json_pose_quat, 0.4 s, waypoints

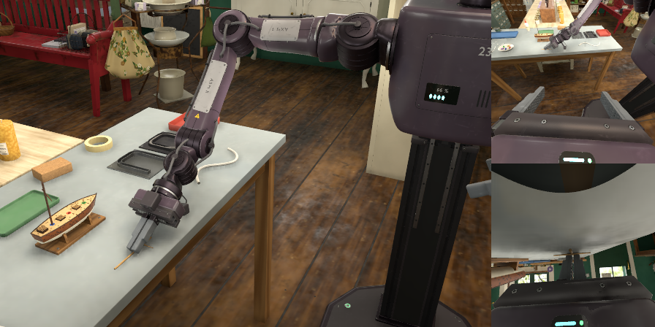R 499 -575 15, 87 -7 -50, 8 100 0, 3. L 398 52 273, -19 -82 -55, -96 26 -5, 110. Camera 1141 -48 642, -81 -34 -47, -39 92 0
{"right": {"position": [0.499, -0.575, 0.015], "rotation": [0.501, 0.035, 0.864, -0.022], "gripper": 0.003}, "left": {"position": [0.398, 0.052, 0.273], "rotation": [0.364, 0.524, -0.706, 0.307], "gripper": 0.110}}

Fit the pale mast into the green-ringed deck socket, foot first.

{"right": {"position": [0.495, -0.586, 0.062], "rotation": [0.460, 0.209, 0.862, 0.041], "gripper": 0.000}, "left": {"rotation": [0.364, 0.524, -0.706, 0.308]}}
